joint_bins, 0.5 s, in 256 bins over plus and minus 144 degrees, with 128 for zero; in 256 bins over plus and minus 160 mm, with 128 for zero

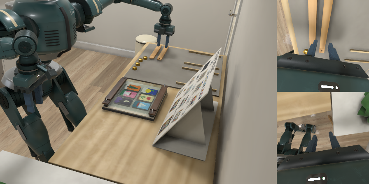R joints 87 82 -70 128 -79 102 -152, 326 -333 975, 1 2 -100, 31 -95 -2, 40. L joints 63 104 -74 88 97 -80 83, 279 637 879, 0 0 -100, 99 17 0, 37. Torso joints 330. Base. Camera 994 -841 1504, -43 75 -51, 84 53 7

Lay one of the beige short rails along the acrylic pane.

128 128 128 128 128 128 128 93 126 127 125 125 129 133 130 85 128 128 128 128
